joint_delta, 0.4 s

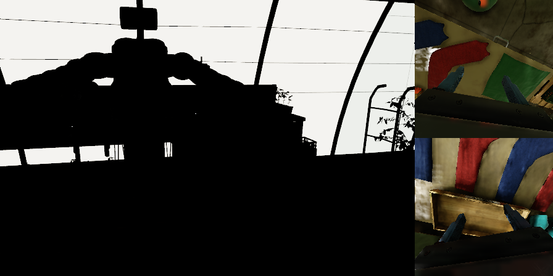R joints 71 37 -72 91 75 -96 23, 854 -176 997, 0 0 -100, -47 88 0, 86. L joints 42 59 -48 131 71 -103 70, 572 285 985, 0 1 -100, -16 99 1, 86. Torso joints 755. Base. Camera 1862 -8 1282, -95 22 -23, 22 98 1

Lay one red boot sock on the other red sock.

R496524491512503513385495 L576433393503489503628496 B500500500
